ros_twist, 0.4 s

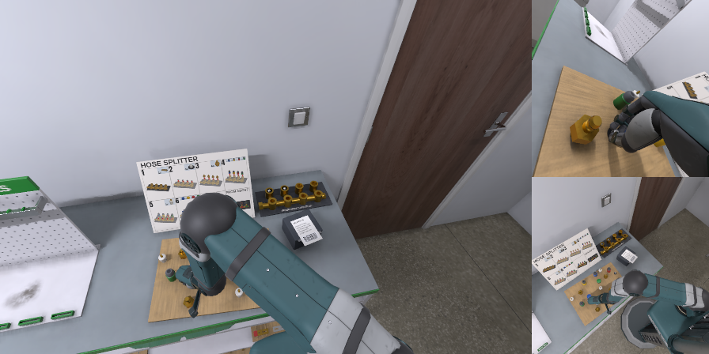R 370 423 28, 10 4 -99, 54 84 9, 4, tips 15 37 124, 24 54 125, 6 57 125. Base. Camera 20 172 928, 69 -1 -73, -2 -100 0

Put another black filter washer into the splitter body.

twist: {linear: {x: 0.000, y: 0.001, z: 0.018}, angular: {x: 0.00, y: 0.00, z: 0.00}}
gripper: {position: 0.000}
thumb: {thumb_x: 0.000, thumb_y: 0.000, thumb_z: 0.000}
index: {index_x: 0.000, index_y: 0.000, index_z: 0.000}
middle: {middle_x: 0.000, middle_y: 0.000, middle_z: 0.000}
cmd_vel: {linear: {x: 0.000, y: 0.000}, angular: {z: 0.000}}
